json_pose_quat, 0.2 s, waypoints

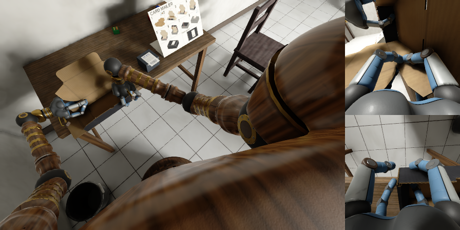R 652 -13 826, 1 0 -100, 56 83 1, 60, tips 0 -40 178, 38 0 178, 1 40 178, -38 0 178. L 746 230 853, 20 -92 -34, -66 13 -74, 6, tips 0 13 169, 9 1 167, -3 -13 169, -11 -2 169. Base. Camera 88 -27 1633, 37 -20 -91, -47 -88 0
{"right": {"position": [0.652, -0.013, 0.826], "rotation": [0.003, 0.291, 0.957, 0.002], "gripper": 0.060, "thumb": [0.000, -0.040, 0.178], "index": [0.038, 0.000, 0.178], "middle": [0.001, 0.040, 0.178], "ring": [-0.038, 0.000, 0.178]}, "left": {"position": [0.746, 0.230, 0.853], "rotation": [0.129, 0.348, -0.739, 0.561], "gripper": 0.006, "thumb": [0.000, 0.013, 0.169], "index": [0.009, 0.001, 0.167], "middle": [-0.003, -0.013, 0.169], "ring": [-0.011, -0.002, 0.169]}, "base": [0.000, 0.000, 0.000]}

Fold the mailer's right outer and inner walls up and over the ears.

{"right": {"position": [0.652, -0.014, 0.826], "rotation": [0.003, 0.292, 0.956, 0.001], "thumb": [0.000, -0.040, 0.179], "index": [0.040, 0.000, 0.179], "middle": [-0.001, 0.039, 0.180], "ring": [-0.039, 0.000, 0.179]}, "left": {"position": [0.744, 0.227, 0.846], "rotation": [0.133, 0.348, -0.741, 0.558], "gripper": 0.000, "thumb": [0.000, 0.006, 0.164], "index": [-0.004, 0.000, 0.158], "middle": [0.000, 0.005, 0.157], "ring": [0.006, 0.000, 0.156]}}
